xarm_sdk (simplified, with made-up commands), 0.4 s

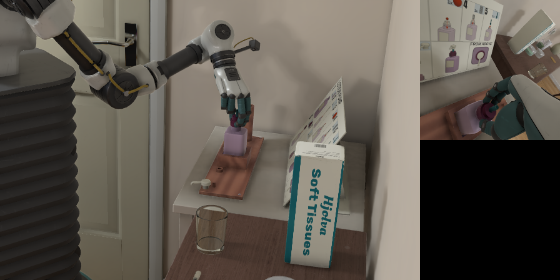R 517 -300 133, 0 0 -100, -22 -97 0, 24, tips 14 27 124, 24 66 125, 7 66 126, -10 42 56, -22 41 51. Base. Camera -581 -1589 823, 56 72 -41, 80 -60 4
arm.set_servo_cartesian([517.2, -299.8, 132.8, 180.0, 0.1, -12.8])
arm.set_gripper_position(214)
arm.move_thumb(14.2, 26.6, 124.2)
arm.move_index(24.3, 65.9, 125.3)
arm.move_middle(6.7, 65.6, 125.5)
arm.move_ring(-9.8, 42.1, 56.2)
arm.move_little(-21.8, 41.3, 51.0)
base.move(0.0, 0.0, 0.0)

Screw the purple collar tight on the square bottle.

arm.set_servo_cartesian([517.3, -300.1, 132.9, 180.0, 0.2, -12.7])
arm.set_gripper_position(278)
arm.move_thumb(14.1, 21.4, 124.4)
arm.move_index(24.6, 70.2, 125.3)
arm.move_middle(6.3, 70.0, 125.7)
arm.move_ring(-9.3, 41.5, 55.8)
arm.move_little(-22.0, 40.8, 51.0)
base.move(0.1, 0.0, 0.0)
